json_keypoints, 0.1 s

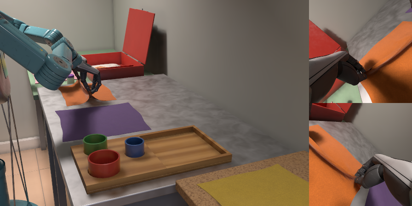R 466 -82 47, 1 0 -100, 99 -10 1, 0, tips 15 39 123, 21 51 125, 4 50 123. L 489 155 46, 1 0 -100, -100 10 -1, 0, tips 17 -40 123, 21 -54 125, 5 -50 123. Base. Camera 35 -1470 498, 44 83 -34, 88 -47 0
{"right": {"points": [465.4, -82.4, 166.8, 456.2, -81.2, 46.7, 476.1, -83.2, 46.8], "thumb": [15.0, 39.3, 123.4], "index": [21.5, 50.7, 125.5], "middle": [4.3, 50.3, 123.2]}, "left": {"points": [488.1, 154.6, 166.4, 479.0, 155.6, 46.3, 498.9, 153.7, 46.5], "thumb": [16.9, -39.5, 123.4], "index": [21.3, -53.8, 125.1], "middle": [5.0, -50.4, 123.3]}, "base": [0.0, 0.0, 0.000]}

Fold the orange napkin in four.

{"right": {"points": [477.1, -81.7, 192.2, 467.7, -80.6, 72.2, 487.6, -82.6, 72.3], "thumb": [19.0, 68.9, 108.8], "index": [18.4, 28.9, 114.4], "middle": [4.9, 43.5, 119.6]}, "left": {"points": [500.3, 151.5, 192.3, 491.1, 152.6, 72.2, 511.0, 150.7, 72.3], "thumb": [19.6, -68.6, 108.3], "index": [19.2, -33.0, 114.8], "middle": [5.1, -42.8, 119.3]}, "base": [0.0, -0.3, 0.000]}
